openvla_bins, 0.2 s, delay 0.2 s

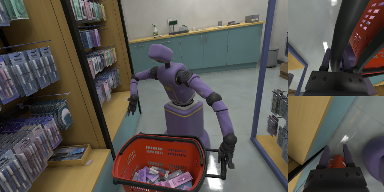R -119 165 1463, -20 83 52, 84 -13 52, 36. L 451 377 929, 4 86 51, -95 -13 28, 28. Camera 1169, -15 -91 -39

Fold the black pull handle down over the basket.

128 128 128 128 128 128 133 128 128 128 128 128 128 87
